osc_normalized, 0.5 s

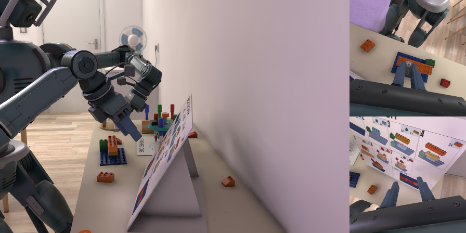R 485 -131 225, 36 45 -82, 78 -62 0, 45. L 284 225 141, -48 -32 -82, -55 83 0, 15. Base. Camera 820 -894 473, -27 93 -24, 96 28 2

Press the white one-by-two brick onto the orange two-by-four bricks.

[0.000, 0.000, 0.000, 0.000, 0.000, 0.000, 0.19, -0.119, -0.029, -0.168, 0.001, -0.006, -0.110, 1.00, 0.000, 0.000, 0.000]
